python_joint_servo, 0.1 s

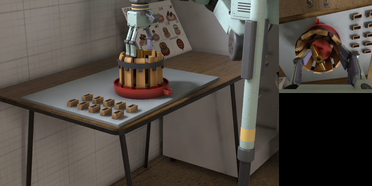R joints 40 106 -69 117 -67 101 -100, 594 148 181, 1 0 -100, -3 100 0, 82. Torso joints 570. Camera -679 1269 554, 72 -63 -30, -66 -75 -1
arm.servo_j([0.696, 1.844, -1.209, 2.037, -1.165, 1.757, -1.738])
arm.gripper.move(0.082)
torso.move(0.570)

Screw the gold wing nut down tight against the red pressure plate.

arm.servo_j([0.719, 1.831, -1.214, 2.005, -1.181, 1.772, -1.791])
